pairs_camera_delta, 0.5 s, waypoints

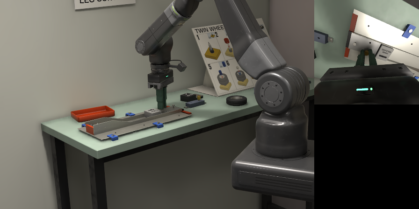R 17 2 1860, 4 96 27, -46 26 -85, 11. Camera 535, -5 -96 -27

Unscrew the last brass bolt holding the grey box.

position x=+0 y=+0 z=-1 rotation rx=-3.0 ry=-61.8 rz=-17.1 grip=-11
